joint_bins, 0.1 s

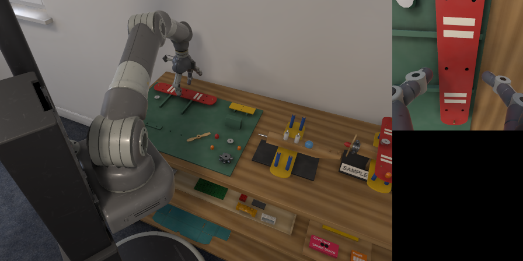R joints -52 68 -10 53 -8 69 -6, 558 544 824, 2 1 -100, 86 51 2, 83, tips 0 -54 176, 30 124 157, 0 52 178, -30 124 157. Torso joints 772. Base. Camera -50 -518 1636, 40 63 -67, 84 -55 -2

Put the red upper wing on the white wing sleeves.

128 130 128 127 129 126 129 140 128 128 128 128 128 128 128 128 128 128 128 128 128 128 128 128
